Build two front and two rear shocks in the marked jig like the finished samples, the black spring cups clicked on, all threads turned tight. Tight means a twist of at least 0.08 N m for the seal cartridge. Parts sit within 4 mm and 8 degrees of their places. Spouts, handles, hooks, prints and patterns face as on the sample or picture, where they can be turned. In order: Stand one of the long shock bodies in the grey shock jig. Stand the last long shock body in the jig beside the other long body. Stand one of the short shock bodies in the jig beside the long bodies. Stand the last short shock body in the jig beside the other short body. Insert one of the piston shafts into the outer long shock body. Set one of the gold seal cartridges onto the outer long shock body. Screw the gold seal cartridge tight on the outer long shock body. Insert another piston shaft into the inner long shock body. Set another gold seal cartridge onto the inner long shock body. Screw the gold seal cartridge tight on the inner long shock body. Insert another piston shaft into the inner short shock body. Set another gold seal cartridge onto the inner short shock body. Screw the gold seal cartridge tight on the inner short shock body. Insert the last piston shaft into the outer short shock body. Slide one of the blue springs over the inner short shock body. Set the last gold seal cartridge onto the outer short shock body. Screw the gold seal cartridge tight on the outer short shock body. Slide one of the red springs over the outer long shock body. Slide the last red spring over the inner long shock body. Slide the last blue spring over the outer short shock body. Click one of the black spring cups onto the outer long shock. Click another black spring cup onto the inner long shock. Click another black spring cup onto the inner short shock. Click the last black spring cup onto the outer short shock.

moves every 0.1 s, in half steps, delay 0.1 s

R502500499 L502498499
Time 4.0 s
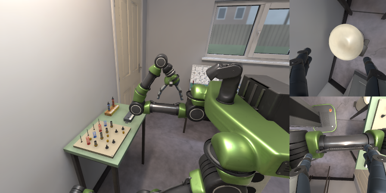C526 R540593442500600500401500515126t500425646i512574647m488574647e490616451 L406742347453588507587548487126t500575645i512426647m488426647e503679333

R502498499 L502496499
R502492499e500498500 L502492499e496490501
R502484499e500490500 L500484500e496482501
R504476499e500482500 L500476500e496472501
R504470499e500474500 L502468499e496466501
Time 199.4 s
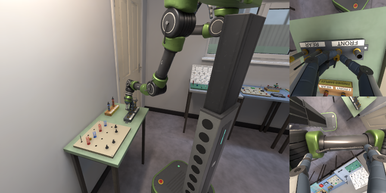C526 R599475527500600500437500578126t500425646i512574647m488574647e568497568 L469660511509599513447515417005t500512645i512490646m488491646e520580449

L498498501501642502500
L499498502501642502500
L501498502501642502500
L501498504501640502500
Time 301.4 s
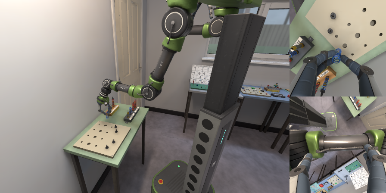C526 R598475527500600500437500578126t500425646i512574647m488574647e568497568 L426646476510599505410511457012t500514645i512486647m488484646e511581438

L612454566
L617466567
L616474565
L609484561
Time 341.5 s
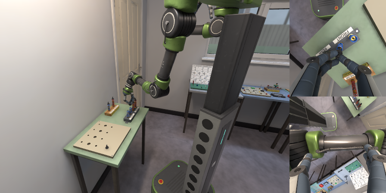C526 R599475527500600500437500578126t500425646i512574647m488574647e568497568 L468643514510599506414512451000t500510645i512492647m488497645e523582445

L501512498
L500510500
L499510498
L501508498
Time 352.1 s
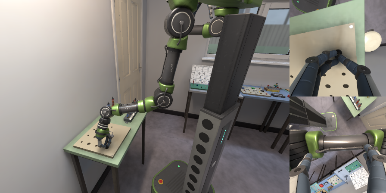C526 R599475527500600500437500578126t500425646i512574647m488574647e568497568 L438669414505599509447511416000t500509645i512490647m488496645e527585423

L509440524500508500500
L519426551500514500500
L526422578500518500500
L532432597500520500500
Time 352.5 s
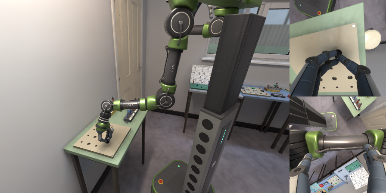C526 R598475527500600500437500578126t500425646i512574647m488574647e568497568 L439661418506599509444510418000t500509645i512490647m488496645e530585424

L533444609500520500500
L535452615501520498500
L535458617501520498500
L536464619502520499500
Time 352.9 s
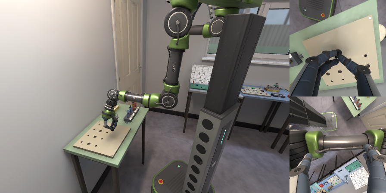C526 R599475527500600500437500578126t500425646i512574647m488574647e568497568 L445649439507600507433510426000t500509645i512490647m488496645e536586424

L538470620502520499500
L538472620502520499500
L536474621502520499500
L537476623502520499500
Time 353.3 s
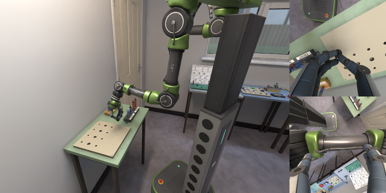C526 R599475527500600500437500578126t500425646i512574647m488574647e568497568 L450644457507600506426510434000t500509645i512490647m488496645e536586424

L537480623501520498500
L537484623501518498500
L536486621501518498500
L535490615502518499500
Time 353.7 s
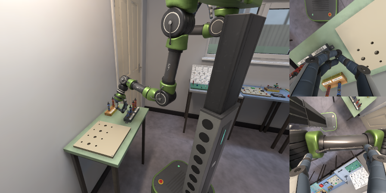C526 R599475527500600500437500578126t500425646i512574647m488574647e568497568 L457641482509599505418510444000t500509645i512490647m488496645e531585428

L530494599502516499500
L525498582502514499500
L518502557502510499500
L512506536
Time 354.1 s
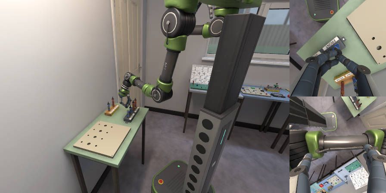C526 R599475527500600500437500578126t500425646i512574647m488574647e568497568 L462640499510599505413511452000t500509645i512490647m488496645e527584436

hold
L504502505
hold
hold
hold
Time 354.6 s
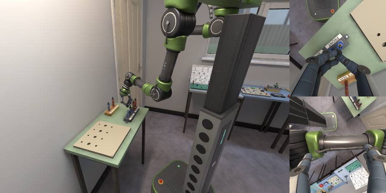C526 R599475527500600500437500578126t500425646i512574647m488574647e568497568 L463641502510599505412511454000t500509645i512490647m488496645e526584438

hold
L501500498500502500500
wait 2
L501498498
L501500496500498500500
L504506491
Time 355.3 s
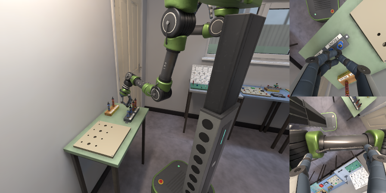C526 R599475527500600500437500578126t500425646i512574647m488574647e568497568 L463641502510599505412511455000t500509645i512490647m488496645e526584438

L504512486
L504516486500498500500
L503516489
L502514493
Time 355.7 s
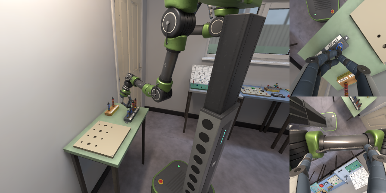C526 R599475527500600500437500578126t500425646i512574647m488574647e568497568 L464643501510599505412511454000t500509645i512490647m488496645e527584437

L503512497500498500500
L501512498
L502510499
L501510498
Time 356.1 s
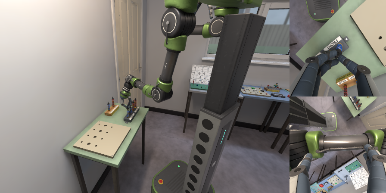C526 R599475527500600500437500578126t500425646i512574647m488574647e568497568 L464645500510599505413511453000t500509645i512490647m488496645e527584437

L502506499
hold
hold
hold
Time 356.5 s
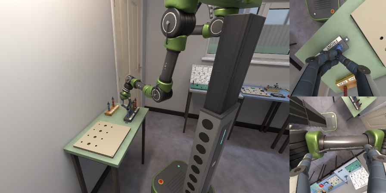C526 R599475527500600500437500578126t500425646i512574647m488574647e568497568 L464647500510599505413511453000t500509645i512490647m488496645e527584437

L499506498
L499512498
L501516498
L501516498
L501516498
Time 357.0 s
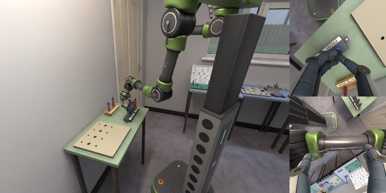C526 R599475527500600500437500578126t500425646i512574647m488574647e568497568 L464649500510599505413511452000t500509645i512490647m488496645e527584437

L501516498
L501518496t500499499i500506498
L501520496
L503522495
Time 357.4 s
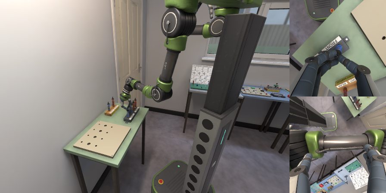C526 R599475527500600500437500578126t500425646i512574647m488574647e568497568 L464650500510599505413511453000t500507644i512489647m488496645e526584437

L503524495t500498500i500505499
hold
hold
hold
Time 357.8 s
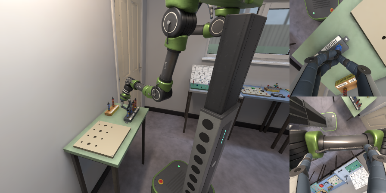C526 R599475527500600500437500578126t500425646i512574647m488574647e568498568 L463650500509599505413511453000t500507643i512488646m488496645e526584438

L505510495
L505498496
L505496496
hold
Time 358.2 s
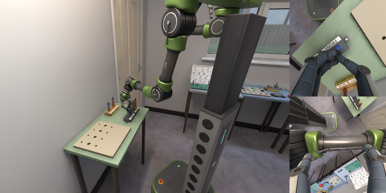C526 R599475527500600500437500578126t500425646i512574647m488574647e568498568 L464650500510599505413511452000t500507644i512488647m488496645e526584438

hold
hold
hold
Li500504499
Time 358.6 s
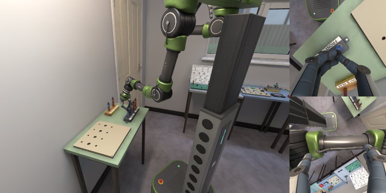C526 R599475527500600500437500578126t500425646i512574647m488574647e568497568 L464650500510599505413511453000t500508645i512489647m488496645e526584437

Lt500499500i500501500
Lt500501500i500499500m500499500
Lt500502500i500498500m500497500
L501502498t500504500i500497499m500496500
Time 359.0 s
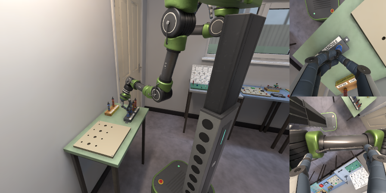C526 R599475527500600500437500578126t500425646i512574647m488574647e568497568 L464650500510599505413511453000t500508645i512487648m488496645e526584437

Lt500505500i500496499m500495500
Lt500506500m500493501
Li500499500m500493501
hold
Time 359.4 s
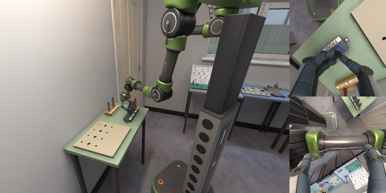C526 R599475527500600500437500578126t500425646i512574647m488574647e568497568 L464650500510599505413511453009t500513645i512484647m488491645e527584437

Li500501500
hold
Lt500500501
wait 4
L502484499t500508500i500492500m500491501
L501466498t500513500i500487500m500486501
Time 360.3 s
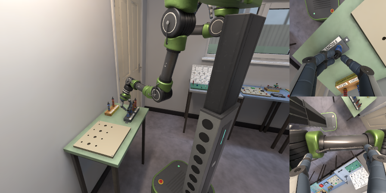C526 R599475527500600500437500578126t500425646i512574647m488574647e568497568 L464650500510599505413511453014t500516646i512485647m488486646e527584437

L501434498m500488500
L504412491i500493500
L516408462
L530422429
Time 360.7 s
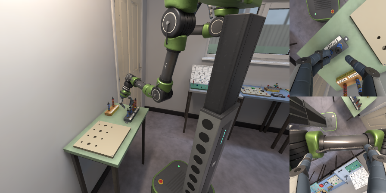C526 R599475527500600500437500578126t500425646i512574647m488574647e568497568 L464641500510599505413511453038t500528646i512473647m488473647e527584436

L537450411
L536474413
L528494436
L518506460
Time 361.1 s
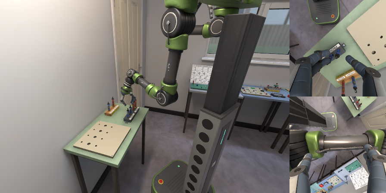C526 R599475527500600500437500578126t500425646i512574647m488574647e568497568 L469630487510599505413511453039t500529646i512472647m488472646e534586427

L509508481
hold
L501500498
hold
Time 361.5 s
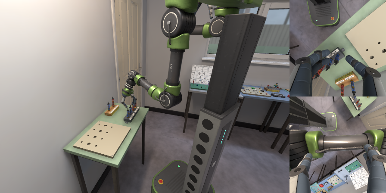C526 R599475527500600500437500578126t500425646i512574647m488574647e568497568 L471631482510599505413511453039t500529646i512472647m488472646e538586423

hold
hold
hold
hold
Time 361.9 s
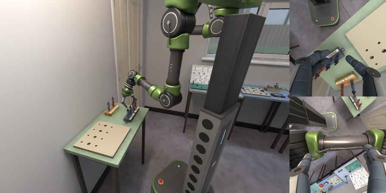C526 R599475527500600500437500578126t500425646i512574647m488574647e568497568 L471631482510599505413511453039t500529646i512472647m488472646e538586423

hold
hold
hold
hold
hold
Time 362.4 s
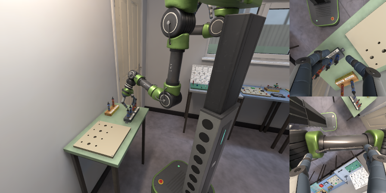C526 R599475527500600500437500578126t500425646i512574647m488574647e568497568 L471631482510599505413511453039t500529646i512472647m488472646e538586423

hold
hold
hold
hold
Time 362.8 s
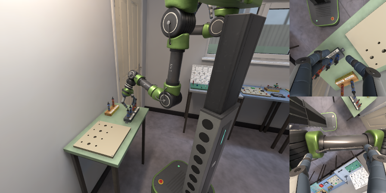C526 R599475527500600500437500578126t500425646i512574647m488574647e568497568 L471631482510599505413511453039t500529646i512472647m488472646e538586423

hold
